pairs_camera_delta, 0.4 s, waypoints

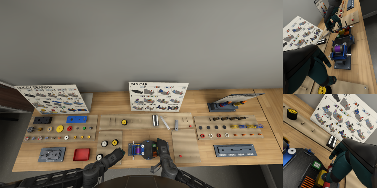R 123 370 729, -1 37 93, 0 -93 37, 30, tips 15 16 124, 15 77 125, 6 44 74, -10 40 66. L -144 407 674, -1 36 93, -81 54 -22, 17, tips 15 -24 124, 15 -70 125, 6 -43 74, -10 -40 66. Base. Head 0 69. Camera 887, 0 -36 -93

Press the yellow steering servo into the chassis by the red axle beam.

R: position x=+1 y=+8 z=+19 rotation rx=+0.1 ry=+0.1 rz=-0.1 grip=-12 thumb thumb_x=+1 thumb_y=+2 thumb_z=+1 index index_x=+0 index_y=+1 index_z=+0 middle middle_x=+0 middle_y=+0 middle_z=+0 ring ring_x=+0 ring_y=+0 ring_z=+0 | L: position x=+0 y=+0 z=+0 rotation rx=+0.0 ry=-0.1 rz=-0.1 grip=+1 thumb thumb_x=+0 thumb_y=+0 thumb_z=+0 index index_x=+0 index_y=+1 index_z=+0 middle middle_x=+0 middle_y=+0 middle_z=+0 ring ring_x=+0 ring_y=-1 ring_z=-1 | base forward=+0 left=+0 turn_left=+0.0 | head pan=-0.1 tilt=+0.0
